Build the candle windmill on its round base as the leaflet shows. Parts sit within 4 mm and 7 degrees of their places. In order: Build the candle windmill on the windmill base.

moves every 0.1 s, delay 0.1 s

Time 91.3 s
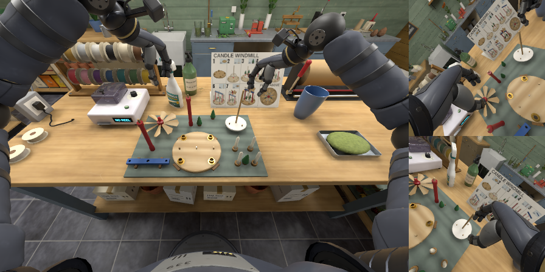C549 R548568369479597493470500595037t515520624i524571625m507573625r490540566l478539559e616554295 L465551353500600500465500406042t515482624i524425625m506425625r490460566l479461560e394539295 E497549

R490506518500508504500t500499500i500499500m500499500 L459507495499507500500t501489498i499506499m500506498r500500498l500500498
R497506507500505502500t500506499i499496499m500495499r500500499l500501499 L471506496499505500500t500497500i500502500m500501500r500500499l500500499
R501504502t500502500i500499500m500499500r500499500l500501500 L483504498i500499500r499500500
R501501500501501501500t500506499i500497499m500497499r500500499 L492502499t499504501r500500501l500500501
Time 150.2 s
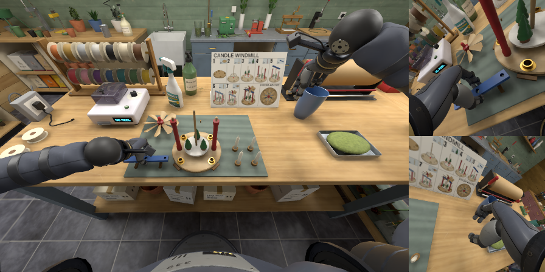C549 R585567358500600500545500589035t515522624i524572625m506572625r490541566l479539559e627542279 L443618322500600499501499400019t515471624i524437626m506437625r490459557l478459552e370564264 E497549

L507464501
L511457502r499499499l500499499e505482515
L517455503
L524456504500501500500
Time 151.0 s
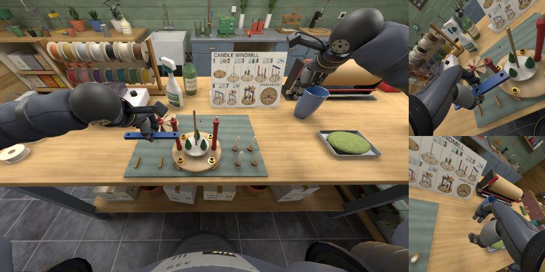C549 R585567358500600500545500589035t515522624i524572625m506572625r490541566l479539559e627542279 L460584325500600500501500400019t515471624i524437626m506437625r489458556l478458551e380551282 E497549

L536466507e532477529
L537467508e535474527
L538471511
L538476515500501499500
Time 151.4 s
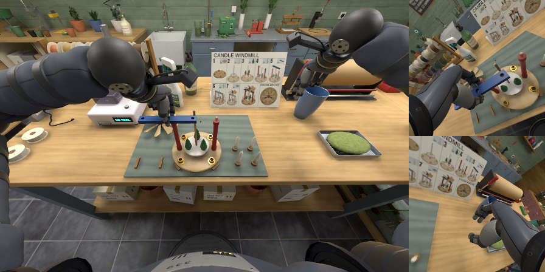C549 R585567358500600501545500589035t515522624i524572625m506572625r490541566l479539559e627542279 L476569328501600500500500400019t515471624i524437626m506437625r489458556l478458551e394541295 E497549

L538486520
L535495523501501499500
L523503518
L511508509
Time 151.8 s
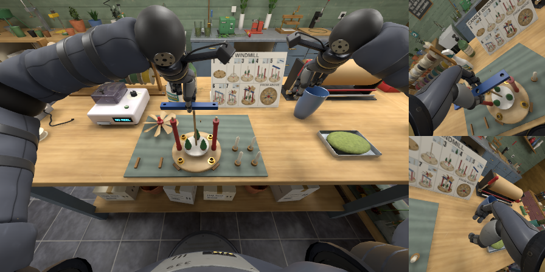C549 R585567358500600500545500589035t515522624i524572625m506572625r490541566l479539559e627542279 L492564337502600500498500400019t515471624i524437626m506437625r489458556l478458551e410536304 E497549

L503508503501501499500
L500507501
L499505500
hold
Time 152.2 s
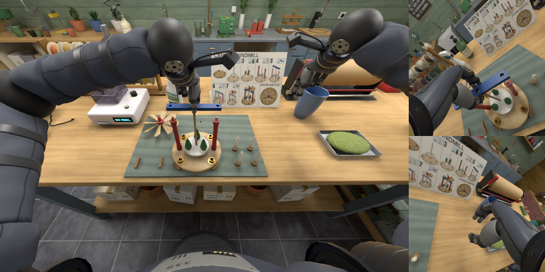C549 R585567358500600501545500589035t515522624i524572625m506572625r490541566l479539559e628542279 L494567339502600501497501400019t515471624i524437626m506437625r489458556l478458551e413538306 E497549

hold
hold
hold
L499501499
L499502499
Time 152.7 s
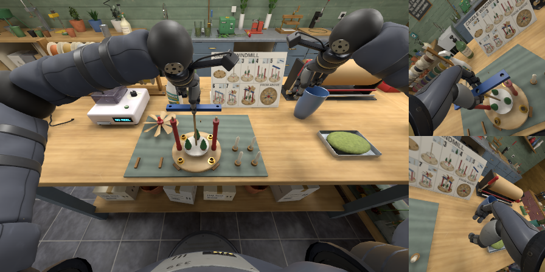C549 R585567358500600500545500589035t515522624i524572625m506572625r490541566l479539559e627542279 L493568339502600501497501400019t515471624i524437626m506437625r489458556l478458551e413538306 E497549

L499503499
L500505499t500486496i499508497m500506498r500499500
L500508500
L500511500
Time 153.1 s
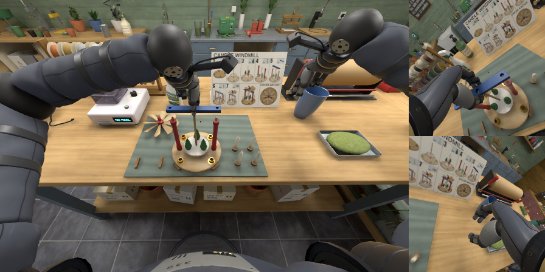C549 R585567358500600500545500589035t515522624i524572625m506572625r490541566l479539559e627542279 L493569338502600501497501400019t515471624i524437626m506437625r490458556l478458551e412539306 E497549

L500512500
L500510500
L499506500
L499503499
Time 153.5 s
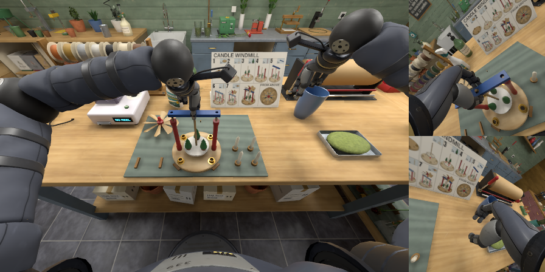C549 R585567358500600500545500589035t515522624i524572625m506572625r490541566l479539559e627542279 L493574338502600501497501400019t514471624i524438625m506437626r490457556l478458551e412542306 E497549

hold
L500500500
hold
Lt503486497
L500500500500499501500
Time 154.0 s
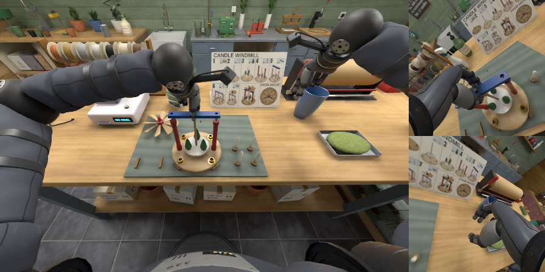C549 R585567358500600500545500589035t515522624i524572625m506572625r490541566l479539559e627542279 L493575338502600501497501400019t514471624i524438625m506437626r490457556l478458551e412542306 E497549

L500500500500498502500
L501500500500497503500
L502500500500497503500
L501501500500497503500
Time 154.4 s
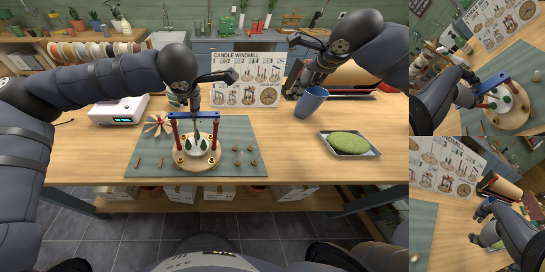C549 R585567358500600500545500589035t515522624i524572625m506572625r490541566l479539559e627542279 L493575339499600501501501400019t515472625i524438625m506437625r490457556l478458551e414541307 E497549

L500503500e505496501
L500504500e501498500
L500504500
L500503500
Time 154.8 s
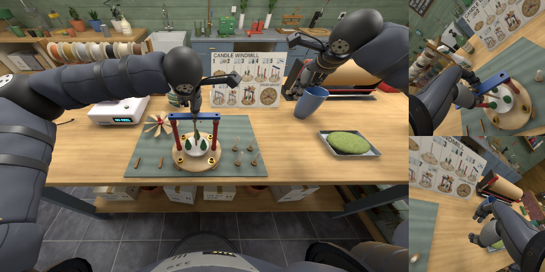C549 R585567358500600501545500589035t515522624i524572625m506572625r490541566l479539559e627542279 L493576339497600501503501400019t515472625i524438625m506437625r490457556l478458551e415540307 E497549

L500502500
hold
hold
hold
L500504499500501500500
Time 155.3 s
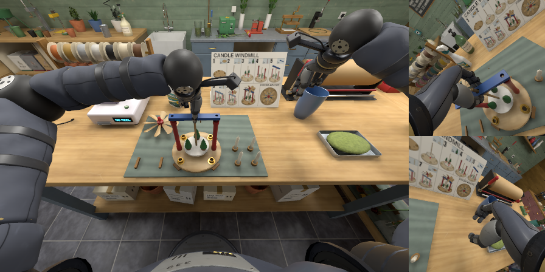C549 R585567358500600500545500589035t515522624i524572625m506572625r490541566l479539559e627542279 L493577339497600501503501400019t515472625i524438625m506437625r490457556l478458551e415541307 E497549

L500508499500502501500
L499507500
hold
L500501500
